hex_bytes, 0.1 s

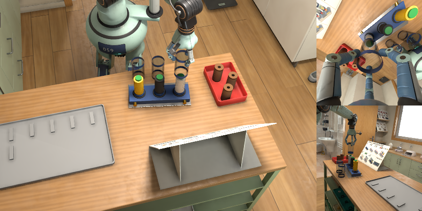R 109 1018 924, 0 100 0, -46 0 89, 51, tips 0 -32 146, 29 17 146, -29 17 146. Base. Camera 1276, 1 83 56, 100 -1 0

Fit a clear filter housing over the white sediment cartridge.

8017FF89F7F87FE7F4BF7800800800800800800800800800800800800
